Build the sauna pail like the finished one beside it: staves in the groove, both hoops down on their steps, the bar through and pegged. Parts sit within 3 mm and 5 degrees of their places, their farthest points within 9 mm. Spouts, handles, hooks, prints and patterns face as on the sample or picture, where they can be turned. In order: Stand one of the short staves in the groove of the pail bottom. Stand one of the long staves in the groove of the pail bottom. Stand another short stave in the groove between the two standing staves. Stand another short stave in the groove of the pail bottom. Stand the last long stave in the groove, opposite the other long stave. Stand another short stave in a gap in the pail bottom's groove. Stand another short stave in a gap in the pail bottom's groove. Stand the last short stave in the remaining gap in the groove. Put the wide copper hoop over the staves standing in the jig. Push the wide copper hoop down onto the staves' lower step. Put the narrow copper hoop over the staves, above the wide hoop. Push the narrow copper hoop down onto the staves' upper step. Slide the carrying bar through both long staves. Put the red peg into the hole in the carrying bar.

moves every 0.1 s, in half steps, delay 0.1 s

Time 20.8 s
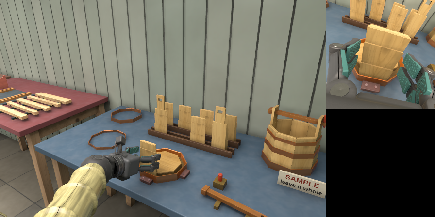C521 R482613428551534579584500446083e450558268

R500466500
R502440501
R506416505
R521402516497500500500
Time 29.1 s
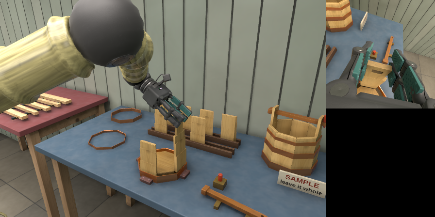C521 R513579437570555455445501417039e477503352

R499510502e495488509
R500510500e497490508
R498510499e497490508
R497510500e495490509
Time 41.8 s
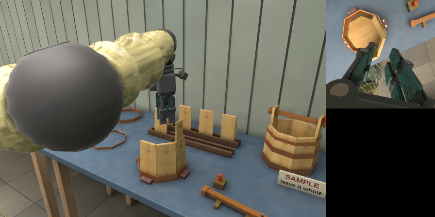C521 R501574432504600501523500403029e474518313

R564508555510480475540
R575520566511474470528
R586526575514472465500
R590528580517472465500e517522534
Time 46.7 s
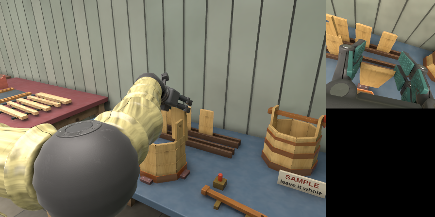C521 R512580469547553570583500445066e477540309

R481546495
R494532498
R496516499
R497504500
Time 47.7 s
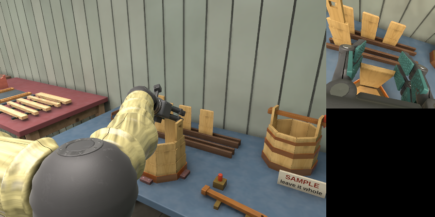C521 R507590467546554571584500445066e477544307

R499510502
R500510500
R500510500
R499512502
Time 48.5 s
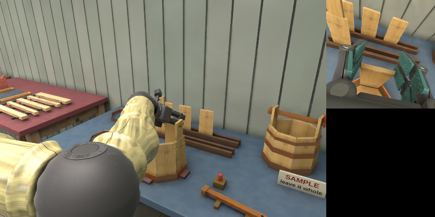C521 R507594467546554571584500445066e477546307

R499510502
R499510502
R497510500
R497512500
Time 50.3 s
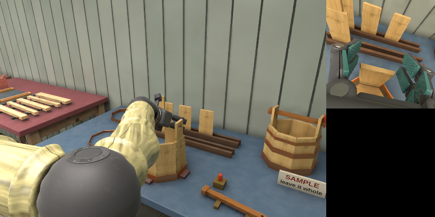C521 R507598467546554571584500445080e477547308

R496470512500500500474
R492460529
R485456552499500502500
R479458572
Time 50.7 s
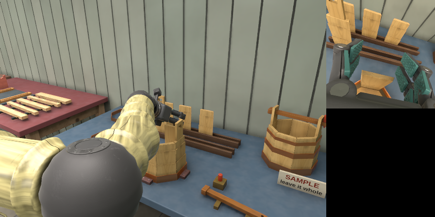C521 R506592470546553571584500445067e478544310

R475460587497502500500
R473460596496502502500e525470601
R473460596e519472599
R473462593497500500500e514468599
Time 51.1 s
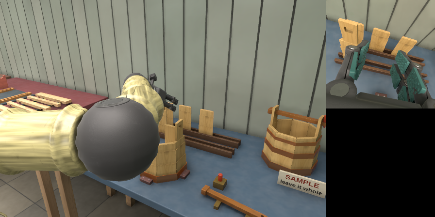C521 R502583488546556569583500444054e483538329

R475464584497502500500e509470593
R478466574499502502500e504474579
R482474559499500502500e502484562
R488482541
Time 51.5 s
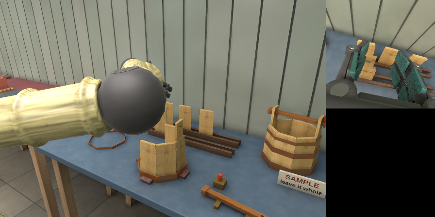C521 R496575507546558568583500444054e486531349

R493490525
R497494510500500500500
hold
hold
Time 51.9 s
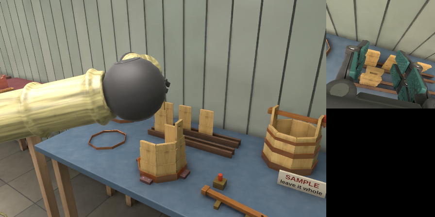C521 R494573513546558567583500444054e486529356

hold
hold
R502512504
R502522507
R503532510
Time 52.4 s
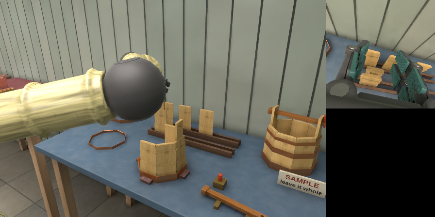C521 R495573513546558567583500444054e486530356

R503538510
R502536507
R502530504
R500524503
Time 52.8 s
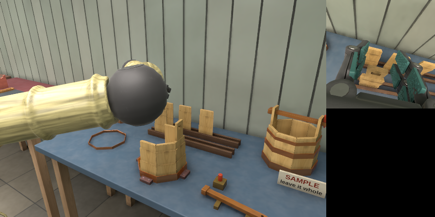C521 R496581515546558567583500444054e486533358

R499520502
hold
R500502500500500500460
R500498500500500500460
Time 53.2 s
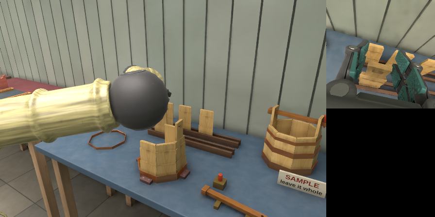C521 R496586516546558567583500444054e487536359

R500498500500500500460
R499498502500500500490
R499498502500500500490
R500498500500500500490
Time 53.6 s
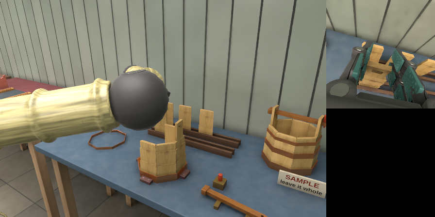C521 R496585516546558567583500444039e487536359

hold
hold
hold
R497484500
R497468500
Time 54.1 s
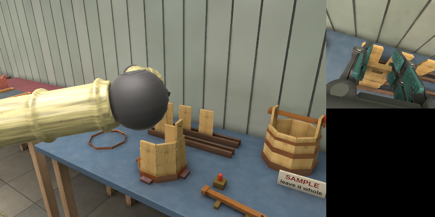C521 R496585516546558567583500444039e487536359

R498458496500504500500
R497458490500508500500
R493472477498520499500
R491486460498532499500e499494502
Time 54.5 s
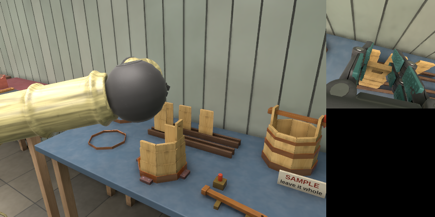C521 R496577514549558565580500440039e486531358

R486492446500544500500
R485494435500552500500
R482492432498554499500
R480494431498556499500
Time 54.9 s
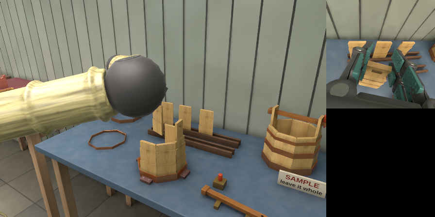C521 R493575503565558549560501420039e486529359

R481494430500558500500
R483494428499558502500
R481494430497556500500
R478494430498558499500e487456536
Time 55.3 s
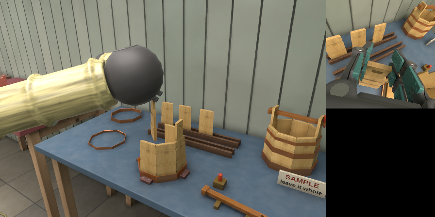C521 R489573486580558515518501402039e485525365

R478494430498558499500e475420539
R478490430497558500500e467404535
R478490430499556502500e465414529
R480494431499554502500e467428523
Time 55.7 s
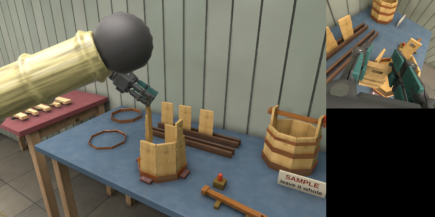C521 R484572470579558481476501403039e480511372

R484500442499546502500e474448520
R488506457500536500500e479458517
R491518475500522500500e480464520
R496524489499510502500e481470521
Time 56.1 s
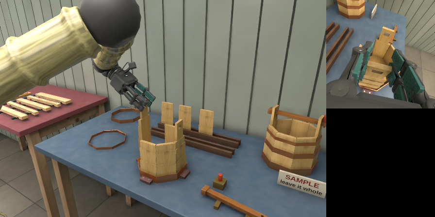C521 R481573459570558458448501415039e474498375

R498516496499504502500e488484516
R500504500500502500500
hold
hold
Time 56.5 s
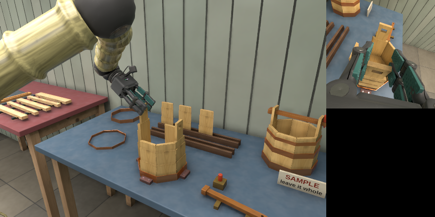C521 R481576458568558455445500416039e472494378

R497502500
R497506500e498496503
R498508499e494490505
R497508500503500500500e491488508
R499510502e492486507
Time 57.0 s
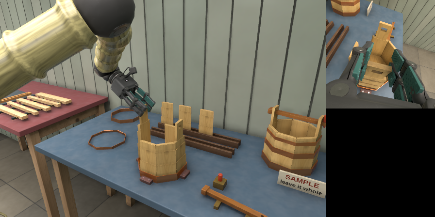C521 R481577458568558455445500416039e471493379

R500510500e491488508
R500510500e491490508
R497510500e493490509
R497510500e491490511
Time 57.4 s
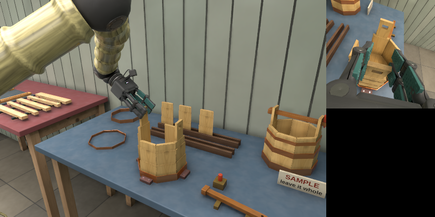C521 R480579458568558456445501416039e469491380

R499510502e491490511
R500510500e491490511
R500510500e491488511
R498510499e491490511
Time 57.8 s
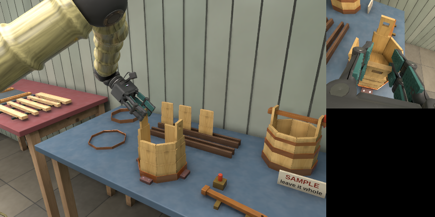C521 R480582458568558456445501416039e468488383

R498510499e491490511
R499510502e490490513
R499510502e490490513
R500510500e490490513
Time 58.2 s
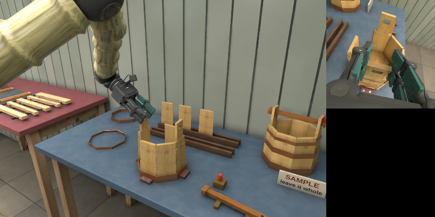C521 R480584458568558456445501416039e466486385

R500500500e504506495
hold
hold
hold
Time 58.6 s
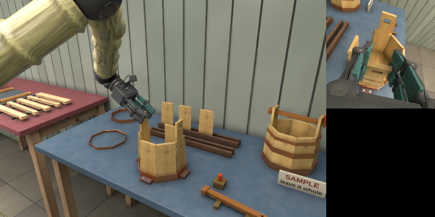C521 R480584458568558456445501416039e465486385

hold
hold
R501500498500500500514
hold
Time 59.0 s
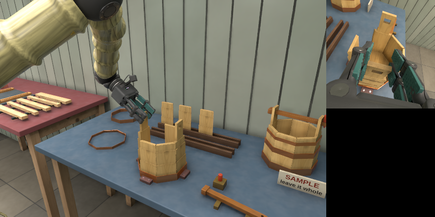C521 R480584458568558456445501416039e465486385

hold
hold
R499492502e493488502
R499476502e475462506
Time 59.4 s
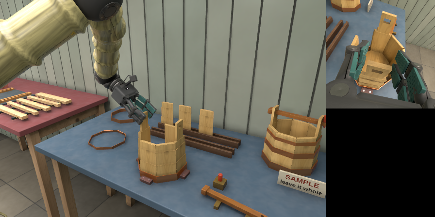C521 R481584458568558456445501416054e465486385

R497456500e466448499
R497436500e465448486
R502430504500500503500e457442487
R506440515504500505500e458448492
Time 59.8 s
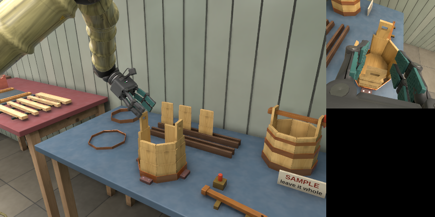C521 R480576458569558456445501416054e459476384

R507462531505500509475e480478500
R512492550509500515500e505510509
R523516568512500520500e522532520
R528532585516500525500e532548527
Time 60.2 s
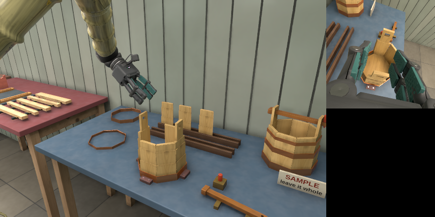C521 R481566463565563458445501416047e455471384

R528538598519500528500e535558533
R528540603521498529500
R530540605522498530500
R532540606521498532500
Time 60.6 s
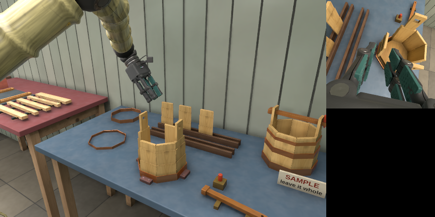C521 R487573482551579467445500417029e462483392

R532542606521498532500
R530542607521498532500
R529540606522498530500
R528540601521498529500
